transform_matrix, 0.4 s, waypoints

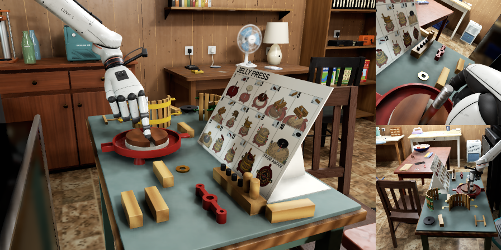R 526 -55 104, 18 -3 -98, -10 -100 1, 98, tips 21 -15 175, 21 148 176, 9 63 97, -14 59 85, -31 57 77. Base. Camera 225 -959 414, 44 84 -31, 89 -46 0
matrix: 0.979 -0.099 0.178 0.526 -0.096 -0.995 -0.028 -0.055 0.180 0.010 -0.984 0.104; gripper: 0.098; thumb: 0.021 -0.015 0.175; index: 0.021 0.148 0.176; middle: 0.009 0.063 0.097; ring: -0.014 0.059 0.085; little: -0.031 0.057 0.077
base: 0.000 0.000 0.000

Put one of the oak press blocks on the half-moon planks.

matrix: 0.979 -0.101 0.178 0.527 -0.097 -0.995 -0.029 -0.055 0.180 0.011 -0.984 0.110; gripper: 0.099; thumb: 0.021 -0.015 0.176; index: 0.022 0.149 0.176; middle: 0.008 0.062 0.105; ring: -0.014 0.058 0.093; little: -0.030 0.057 0.083
